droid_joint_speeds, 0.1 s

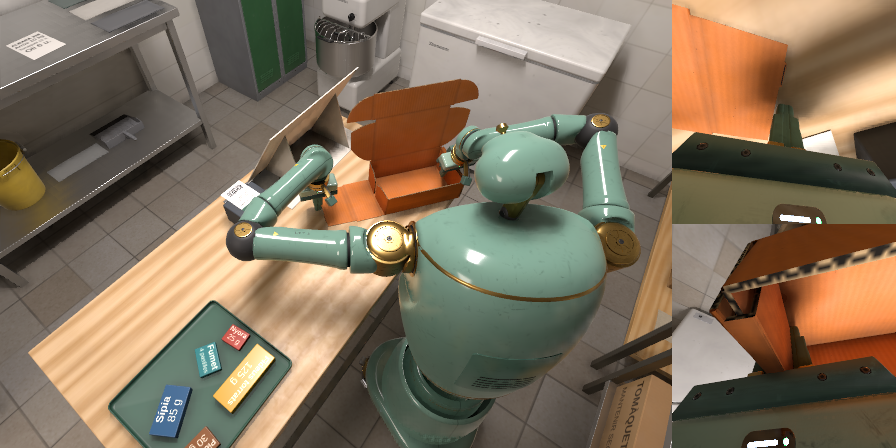R joints 124 16 -109 106 103 -81 99, 549 -16 25, 36 6 -93, -28 96 -4, 19. L joints 116 91 -97 128 121 -107 87, 413 410 16, 7 3 -100, -27 96 1, 0. Torso joints 164. Base. Camera -305 355 911, 59 0 -81, 0 -100 0

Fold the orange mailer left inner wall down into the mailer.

[-0.01, 0.00, 0.00, -0.01, 0.00, 0.00, -0.01, 0.83, -0.03, -0.06, -0.02, 0.01, -0.05, 0.05, 0.05, 0.99, 0.000, 0.000, 0.000, 0.00]
